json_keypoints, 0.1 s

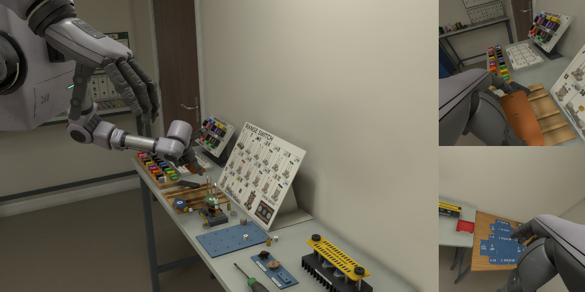R 325 -310 599, 0 0 -100, 100 0 0, 96, tips 15 -12 123, 26 105 124, 5 106 125, -16 106 122, -40 102 103. L 273 535 156, 33 20 -92, 59 -81 4, 62, tips 15 6 124, 25 -96 126, 5 -45 63, -12 -43 56, -28 -39 51. Base. Camera 554 -887 752, -12 94 -33, 99 11 -4
{"right": {"points": [325.1, -310.2, 718.7, 267.1, -310.2, 598.8, 383.1, -310.1, 598.7], "thumb": [15.0, -12.0, 123.1], "index": [25.9, 105.4, 124.4], "middle": [5.0, 106.3, 125.3], "ring": [-16.1, 106.2, 121.7], "little": [-39.7, 102.0, 103.2]}, "left": {"points": [233.8, 511.4, 267.4, 296.9, 501.8, 157.9, 249.0, 567.8, 155.0], "thumb": [14.9, 6.4, 124.4], "index": [25.0, -95.8, 125.8], "middle": [5.0, -44.6, 62.8], "ring": [-11.8, -43.2, 56.0], "little": [-27.6, -39.5, 50.8]}, "base": [0.0, 0.0, 0.000]}

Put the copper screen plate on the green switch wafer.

{"right": {"points": [325.1, -310.5, 718.7, 267.1, -310.5, 598.7, 383.1, -310.5, 598.7]}, "left": {"points": [241.3, 462.7, 285.3, 300.1, 459.3, 175.6, 261.0, 513.1, 173.1], "thumb": [15.6, -4.4, 126.5], "index": [24.0, -84.6, 127.6], "middle": [5.0, -44.1, 63.5], "ring": [-11.6, -42.4, 55.7], "little": [-27.4, -39.5, 50.7]}, "base": [0.0, 0.1, 0.000]}
